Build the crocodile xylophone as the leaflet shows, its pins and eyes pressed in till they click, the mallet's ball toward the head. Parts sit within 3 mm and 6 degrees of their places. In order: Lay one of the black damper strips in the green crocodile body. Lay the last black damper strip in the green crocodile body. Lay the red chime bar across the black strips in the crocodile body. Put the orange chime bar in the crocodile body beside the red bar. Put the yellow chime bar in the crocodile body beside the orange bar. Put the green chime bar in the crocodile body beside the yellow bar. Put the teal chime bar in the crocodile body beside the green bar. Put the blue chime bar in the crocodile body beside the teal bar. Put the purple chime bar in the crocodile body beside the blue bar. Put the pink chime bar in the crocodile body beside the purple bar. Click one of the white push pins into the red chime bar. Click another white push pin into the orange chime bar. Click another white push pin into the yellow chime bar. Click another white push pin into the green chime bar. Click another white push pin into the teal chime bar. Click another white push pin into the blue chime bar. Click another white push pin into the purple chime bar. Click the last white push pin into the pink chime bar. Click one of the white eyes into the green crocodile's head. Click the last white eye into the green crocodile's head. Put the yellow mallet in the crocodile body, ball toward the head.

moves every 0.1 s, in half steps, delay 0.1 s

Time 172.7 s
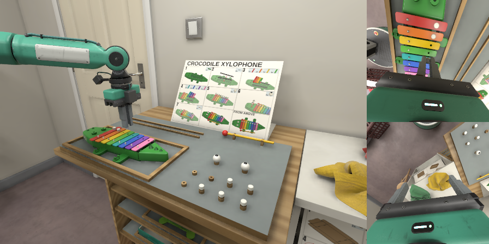C522 R576515304500600500443500582110e593477213 L447562410501600500554500584010e357494381

L484510511
hold
hold
hold
hold
hold
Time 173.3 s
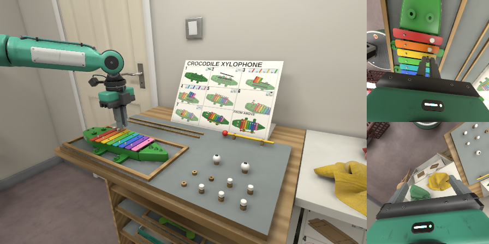C522 R576515304500600500443500582110e593478213 L442565414501600500554499584010e355495380

L502496496
hold
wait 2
L500500498
L500502498
L500504496
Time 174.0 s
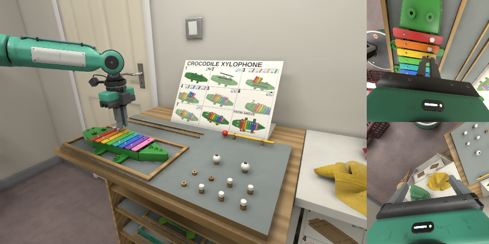C522 R576515304500600500443500582110e593477213 L442565413501600500554499584010e355495380

L500506496
L500508496
L500510498
L500508498
L500510498
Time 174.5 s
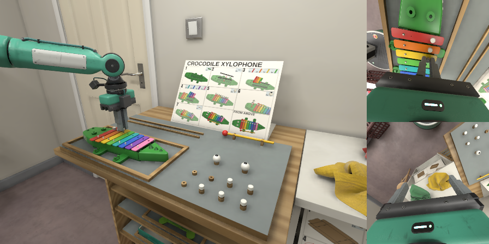C522 R576515304500600500443500582110e593477213 L442567413500600500554500584010e356495380

L500512498
L498512498
L498514498
L498518498
L498518498
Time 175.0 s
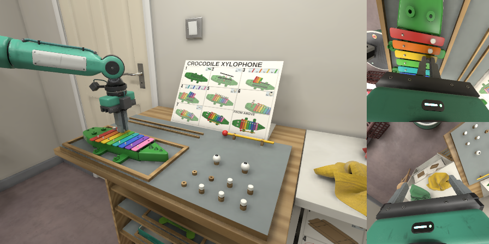C522 R576515304500600500443500582110e593477213 L442569413501600501554499584010e356495380

hold
hold
L498504496
L498498496500502500510
L498496496500502500508
L498496496500500500500
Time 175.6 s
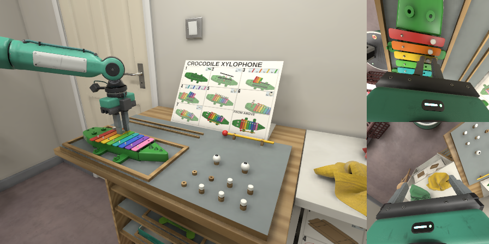C522 R576516304500600500443500582110e593478213 L442570413501600501555499584020e356495380

hold
L500494498
L502484498
L506472492500500500505
L521474473
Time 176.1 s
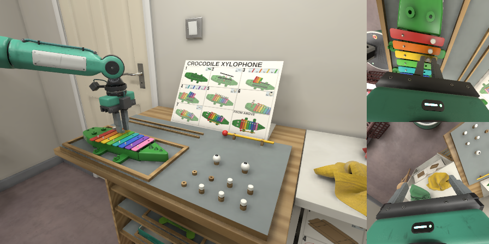C522 R576515304500600500443500582110e593477213 L442568413501600500555499584020e356495380

L541484455
L560492434
L571496420
L577498413e563496540
L577498413e573494542
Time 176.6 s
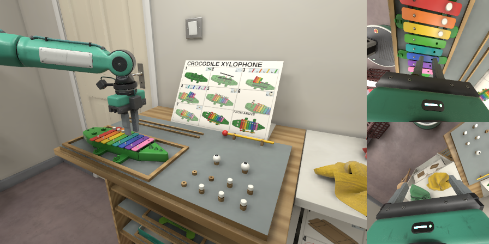C522 R576515304500600500443500582110e593477213 L456565398500600501555499584023e362495384

L577498415e579494541
L577498413
L577496415
L577498413
L577500415e609500528
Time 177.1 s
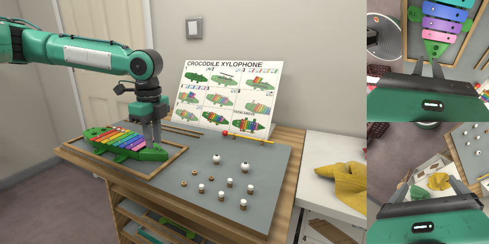C522 R576515304500600500443500582110e593477213 L476565376500600501555499584023e383494394

L577500411e617496524
L577498413
L575498415
L571504420
L566510426
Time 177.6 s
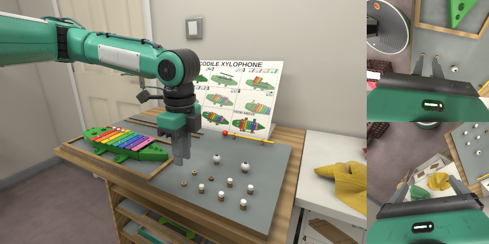C522 R576515304500600500443500582110e593478213 L496565353500600501555499584023e413495399

L546520448
L525526471
L508520488
hold
hold
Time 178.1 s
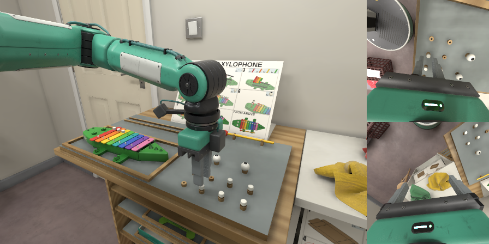C522 R576515304500600500443500582110e593478213 L505570343500600501555499584023e431499397

hold
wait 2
L498500500
L496500500e502492500
Le502492500
hold
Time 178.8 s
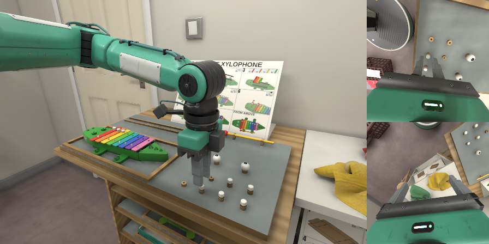C522 R576515304500600500443500583110e593478213 L505571344500600501555499584023e430498397

hold
hold
L500508500
L500516500
L498520500
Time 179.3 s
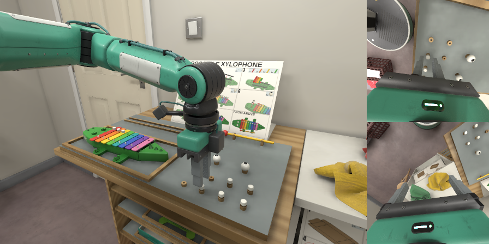C522 R576515304500600500443500582110e593478213 L505572344500600501555499584023e430498397

L498518498
L498514498
L498508498
hold
hold
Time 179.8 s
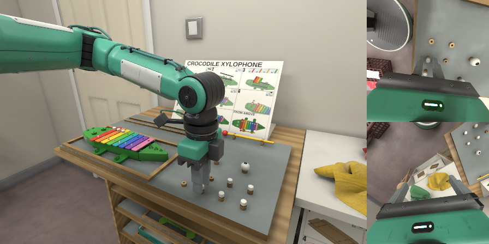C522 R576515304500600500443500582110e593478213 L505576344500600501555499584023e431500397

L500500500500500500477
hold
L498498498
hold
hold
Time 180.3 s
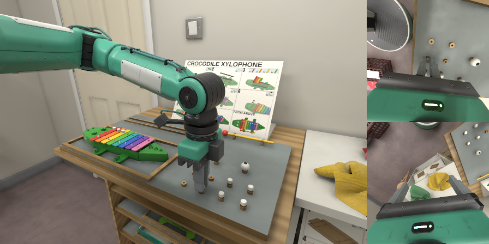C522 R576515304500600500443500582110e593478213 L505576344500600501555499584011e431501397

hold
L498484498
L496468500
L488448510
L475438527
L454446548
